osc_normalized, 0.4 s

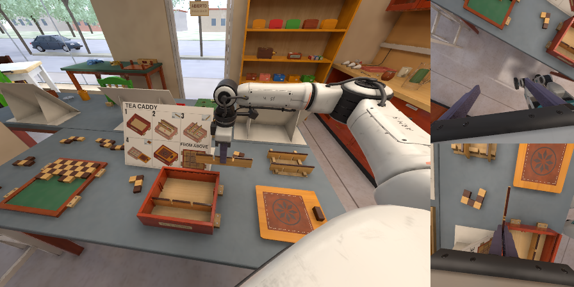R 471 -254 134, 0 -1 -100, -81 59 0, 4. L 366 385 316, 0 0 -100, 0 -100 0, 128. Base. Head -29 40. Camera 145 -41 539, 67 -37 -64, -48 -88 0

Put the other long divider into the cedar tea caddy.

[0.025, 0.576, 0.014, 0.000, 0.000, 0.000, 1.00, 0.000, 0.000, 0.000, 0.000, 0.000, 0.000, -1.00, 0.000, 0.000, 0.000, 0.000, 0.000]
